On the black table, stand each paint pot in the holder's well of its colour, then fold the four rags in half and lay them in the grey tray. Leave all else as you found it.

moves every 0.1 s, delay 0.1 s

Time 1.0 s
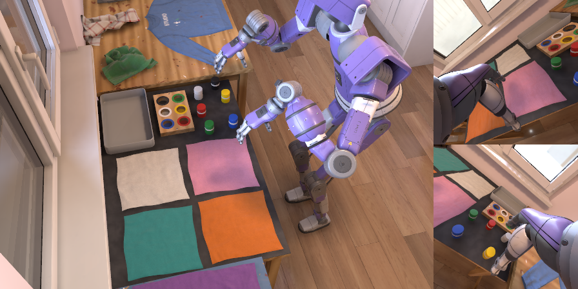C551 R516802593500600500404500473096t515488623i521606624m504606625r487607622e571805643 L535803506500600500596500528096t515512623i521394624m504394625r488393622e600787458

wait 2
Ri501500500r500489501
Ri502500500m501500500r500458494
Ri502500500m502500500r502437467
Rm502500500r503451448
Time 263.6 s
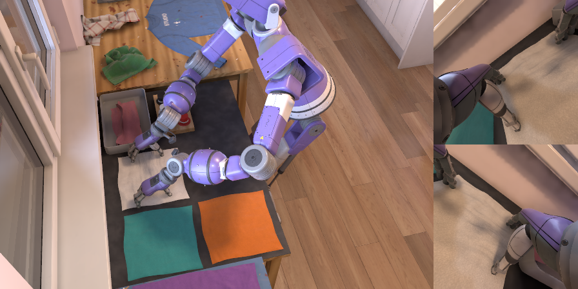C551 R430849514498600500402498479096t515489622i521606624m504607625r487607621e483795591 L441849467498600499598502522096t515513623i522395624m504394625r488393621e532774451

hold
Rm501499501
hold
Lt501497501
hold
Lt502496501
Rt501509503i500494502m501497500r500497500 Lt501489503i499506501m500501500r500503500
Rt500514502i500487502m500492500r500491500 Lt500485502i499513501m500508500r500508500
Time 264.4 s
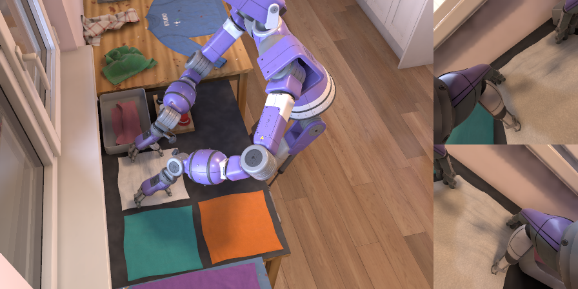C551 R430849514498600500402498479096t515490623i521606624m504607626r487607621e483795591 L441849467498600499598502522096t515512622i522395624m504393625r488393621e532774451

Rt500517501i500484501m500488500r500487500 Lt500481502i500516501m500512500r500512500
Rt500503501m500488500r500487500 Lt500492502i500514501m500513501r500512500
Ri500491499m500487500r500487500 Lt501499501i500507501m500514501r500512500
Ri500495500m500487500r500494500 Li500504500m500513500r500505500
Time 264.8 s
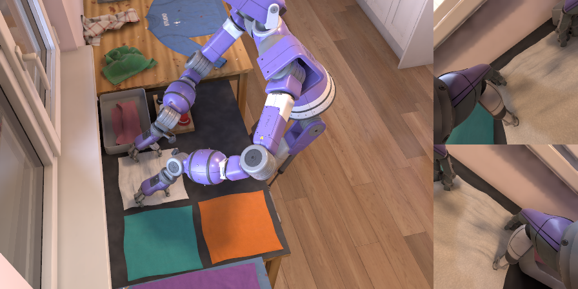C551 R430849514499600500402499478082t515496625i521588625m504597625r487590621e483795590 L440849467498600500598502522083t514506624i521413626m504402625r488409621e532774451

Rt500499500i500499500m500492501r500497500 L501505500m500512500r500505500
Rt500517501i500492500m500497500r500499500 Lt501482502i500507500m500503500r500502500
Rt501535500i499482499m500493500 L502505500500500499500t502463499i500517498m500506500r500503500
R501504501t503551494i499474496m501487499r500498500 Lt504446494i499525496m500512500
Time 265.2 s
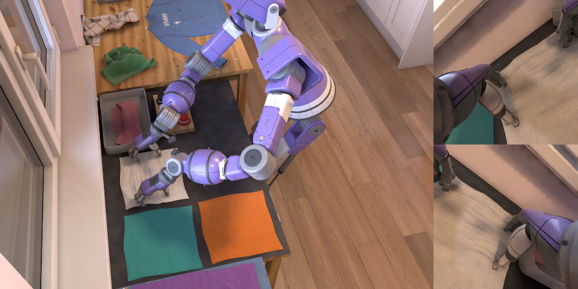C551 R431848514499600500402499478070t514500625i521578625m504592625r487586621e483795590 L441849468499600500598501522071t514501625i521421625m504408625r488413621e532774451

Rt503549492i500479496m501486499r500496500 Lt504450491i499522495m500514499r500504500
Rt504542488i500486495m500488498r500492500 L497505498500500500500t504459488i500516496m500514498r500508500
R497504500500500500500t499478501i501519503m500499501r500496500 Lt502481492i500516497m500518498r500513500
R501500500t498460505i501528505m499507503r500503500 L500500500t500498499i500510499m500513499r500516500
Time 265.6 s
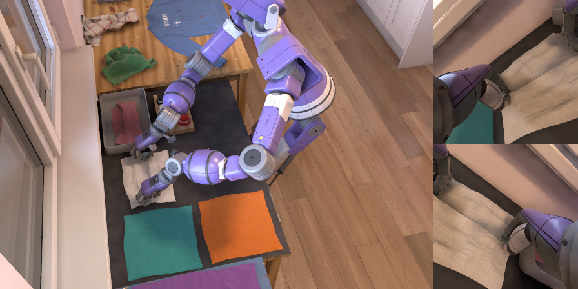C551 R430849514499600500402499478013t517541620i521561622m504577623r487580621e483795590 L440849467499600500598501522008t517457618i521442622m504426623r488422622e532774451

Rt498467505m499510503 Li500510499m500510500r500516500
R501502500t499477501i500510500m499509501 Lt501495499i500512497m500506500r500513500
Rt500488499 Lt501493498i499512497m500505500r500509500
Rt500492499m500507501 Lt501491497i499513496m500505499r500506500
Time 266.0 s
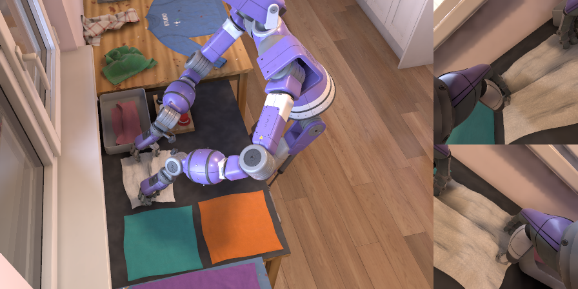C551 R430848514499600500402499478062t515507624i521585625m504583625r487585621e483795590 L440848467499600500598501522003t517458620i521445624m504437623r488439622e532774451

Rt500499500m500507501 Lt500493498i499512497m500503500r500505500
Rt500505501i500499500 Lt500498500i500509498m500501501r500504500
Rt500507501 Lt500500501i500508498r500504500
Rm501507501 Lt499502502i500506499r500503500
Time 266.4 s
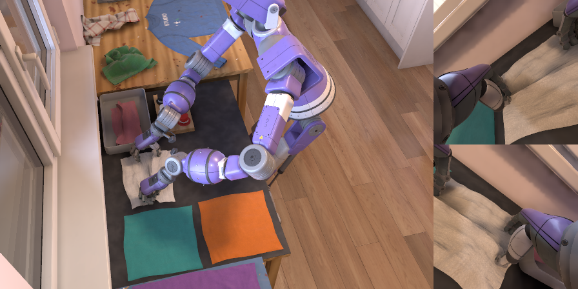C551 R430848514499600500402499478065t515505624i521585625m504584625r487585621e483795590 L440848468499600500598501522002t516459621i521446625m504440624r488445622e531773451

Rt501505500 Lt499503502m500500501
Lt499503501i499504499r500502500
Rt501504500 Lt500503501i499504499m500501501r500502500
Rt500504500 Lt500503501
Lt500503501
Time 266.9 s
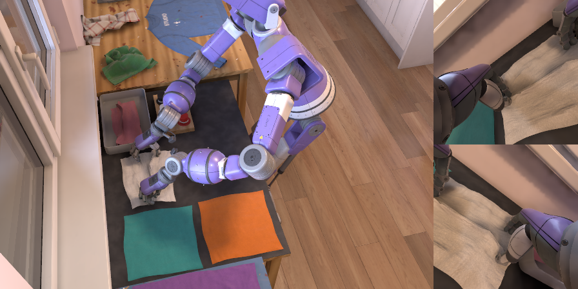C551 R431848514499600500402499478062t515508624i521584625m504585625r487585621e483795590 L440848468499600500598501522004t515463623i521448626m504440625r488449622e531774451

Lr500501500
Ri500499501m500505501r500499500
Rt500506500i500495500m500496500r500495500 Lt500502501
Rt500505500m500495500 Li500502500
R499502500t500505500i500495500r500495500
Ri500495500m500495500r500495500 Li500503499r500501500
Rt500505500i500495500m500495500r500495500 L502504499m500501500
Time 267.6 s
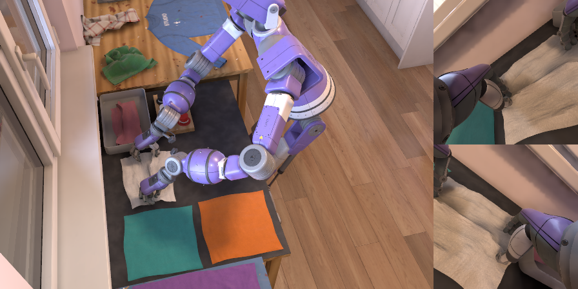C551 R430848514499600500402499478056t515511625i521579625m504583625r487580621e483795590 L440848468499600500598501522006t515465624i521448626m504440625r488450622e531774451

Ri500495500m500495500r500495500
Rt500505500i500495500m500495500r500495500
R500502500i500495500m500495500r500495500
Rt500505500i500495500m500495500r500495500
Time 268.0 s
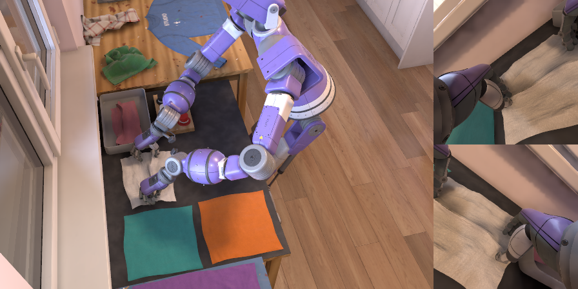C551 R430848514499600500402499478049t515513625i521573625m504580625r487573621e483795590 L440848468499600500598501522006t515465624i521448626m504440625r488451622e532774451

Rt500506500i500495500m500495500r500495500
R500502500500500499500i500495500m500494500r500495500
Rt500506500i500495500r500495500
Rt500507500i500495500m500494500r500495500
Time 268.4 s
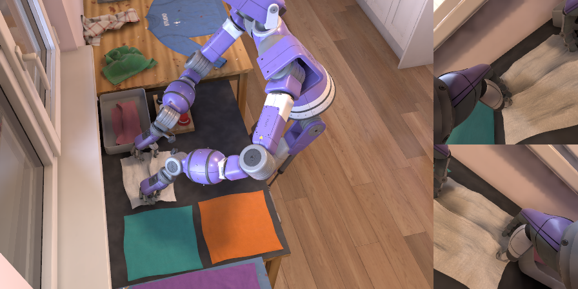C551 R430848514500600500402499478040t515516625i521566625m504577626r487567621e483795590 L440848468499600500598501521006t515465624i521448626m504440625r488451622e531774451

Rt500506500i500495500m500494500r500495500
Rt500507500i500495500m500499500r500495500
Rt500507500i500495500m500500499r500495500
Rt500507499i500494500r500495500
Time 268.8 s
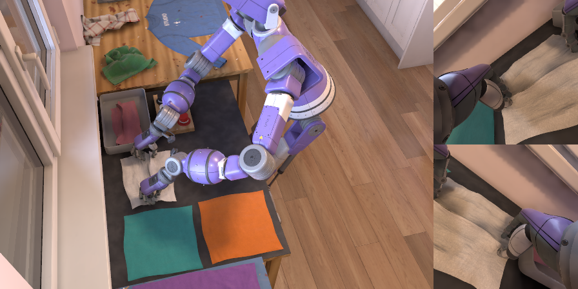C551 R430848514499600500402499478030t515523625i521560626m504575626r487561622e482795590 L440848468499600500598501521006t515465624i521449626m504440625r488451622e531774451

Rt500508499i500493499r500495500
Rt500508499i500492499r500495500
Rt500506500i500497499r500495500
Rt500505500r500495500
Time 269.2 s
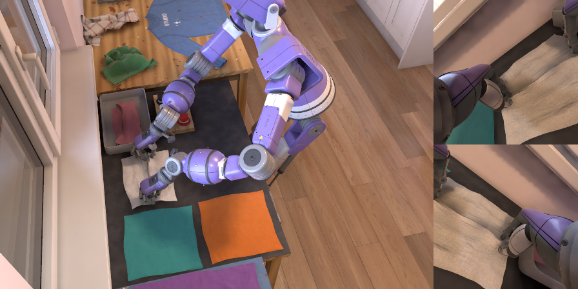C551 R430848514500600500402500478021t515529625i521557626m504575625r487554622e482795590 L440848468499600500598501521006t515465624i521449626m504440625r488451622e531774451

Rt500506500r500495500
Rt500507499r500496500
Rt500507499
Rt501512496i499493497m500497499r500511500
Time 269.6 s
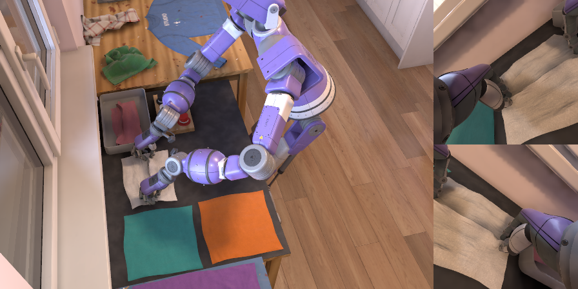C551 R430848514500600500402500478018t514533625i521556626m504575625r487548622e483795590 L440848468499600500598501521006t515465624i521449626m504440625r488451622e532774451

Rt504528488i498483493m500492498
Rt506541478i498476488m500488496r500509500
Rt507540477i499476488m500490497
Ri499475487
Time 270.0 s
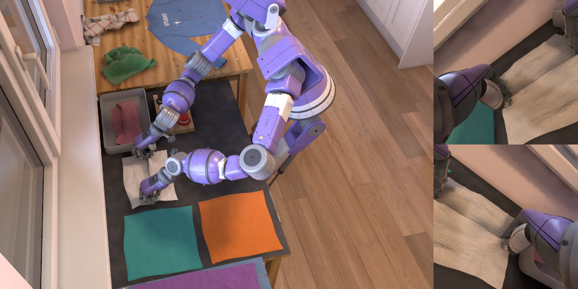C551 R430848514500600500402500478006t513540623i520554625m504567623r487558622e482795590 L440848468499600500598501521006t515465624i521449626m504440625r488451622e531774451

Ri498474487m500494499r500499500
hold
Ri497473487m500493498
Rt510534479r500499500
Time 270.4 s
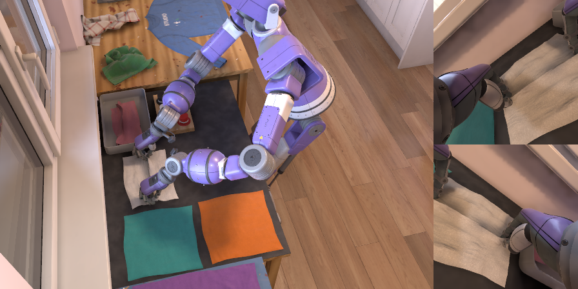C551 R430848514500600500402500478001t511544621i522554626m504566623r487558622e483795590 L440848468499600500598501521006t516465624i521449626m504440625r488451622e531774451

Ri497473486m500492497r500498500
Rt510535479i496473486
hold
Ri497472486 Lt500495498i499506498m500502499
Rt510535478m500491497 Lt502481493i498514495m500506498
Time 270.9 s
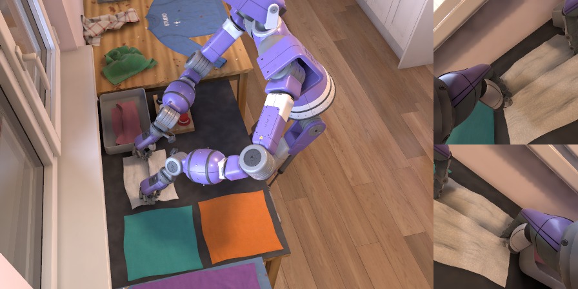C551 R430848514500600500402500478000t511545622i522554626m504567623r487556622e483795590 L440848468499600500598501521005t516465624i521449626m504441625r488451622e531774451

Rr500499500 Lt504467485i498522490m500511496
Rt510536478i497472485 L502503499t505464479i498526486m501512495
Lt505469481i498526486m501509496r500502500
Lt506470481i497526485m500508496
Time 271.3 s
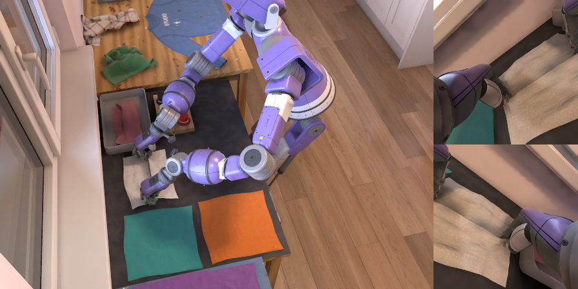C551 R430848514500600500402500478000t510545622i521553626m504566624r487555622e483795590 L440849468499600500598501522000t514454620i521451625m505447623r488451622e532774451

R499502502
L500503500t507470482i496526485m500509496
hold
Li496522487
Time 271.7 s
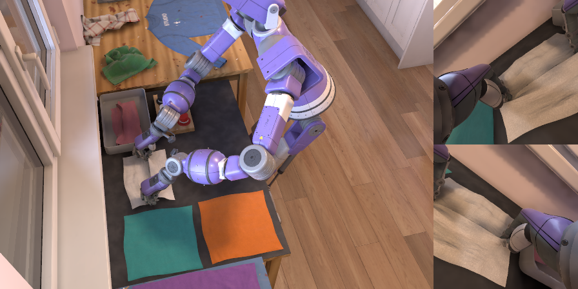C551 R430848514500600500402500478000t510545622i521553626m504567624r487555622e483795590 L440849468499600500598501522000t512452620i521455624m503448623r488453622e532774451

Lt508470482m502510496
R499503502 L500502499
Lt508470481
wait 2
R499502502 L500501500
R499500501 L500499500
R499496501 L499496501
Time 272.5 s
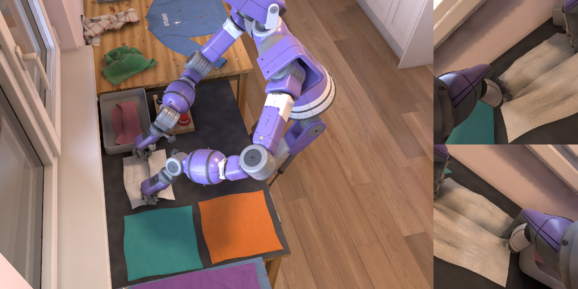C551 R430848514500600500402500478000t510545622i521554626m504567624r487555622e483795590 L441849467499600500598501522000t513452620i521455624m505447624r488453622e532774451

R500493501 L499492501
R500490501 L500490501
R500490499501500500500 L500490500m500511494
R500490499 L500490500
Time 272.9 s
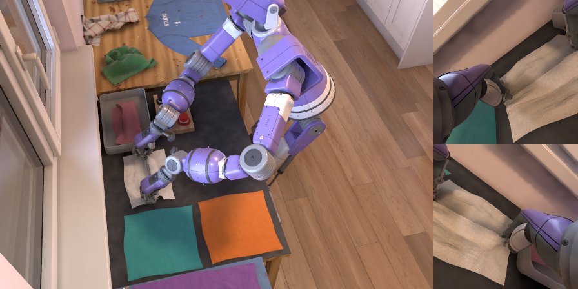C551 R430846514500600500402500478000t510545622i521553626m504567624r487555622e482795591 L440846468499600500598501522000t513450620i521455624m505447624r488453622e532773450

R500494499
L500498501
hold
R500500500 L500500500t508473483i497517489r500497500
